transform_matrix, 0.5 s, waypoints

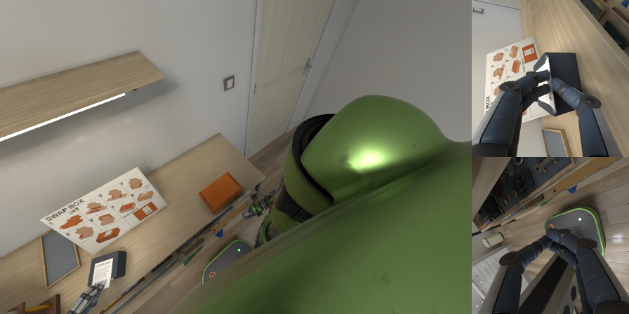R 240 -252 773, 18 50 -85, -29 -80 -53, 0, tips 0 -6 144, 12 3 146, -12 3 146. L 402 471 884, 51 -76 -41, -23 33 -91, 0, tips 0 7 145, 12 -8 147, -12 -6 145. Base. Camera 87 -44 1778, 44 -36 -82, -64 -77 0
right matrix: 0.940 -0.289 0.180 0.240 -0.340 -0.797 0.498 -0.252 0.000 -0.530 -0.848 0.773; gripper: 0.000; thumb: 0.000 -0.006 0.144; index: 0.012 0.003 0.146; middle: -0.012 0.003 0.146
left matrix: -0.826 -0.229 0.515 0.402 -0.563 0.334 -0.756 0.471 0.001 -0.914 -0.405 0.884; gripper: 0.000; thumb: 0.000 0.007 0.145; index: 0.012 -0.008 0.147; middle: -0.012 -0.006 0.145
base: 0.000 0.000 0.000

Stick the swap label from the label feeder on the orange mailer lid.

right thumb: 0.000 -0.005 0.144; index: 0.012 0.002 0.145; middle: -0.012 0.002 0.146
left matrix: -0.826 -0.228 0.515 0.413 -0.563 0.336 -0.755 0.466 -0.001 -0.914 -0.406 0.915; thumb: 0.000 -0.004 0.141; index: 0.012 0.003 0.143; middle: -0.012 -0.001 0.143
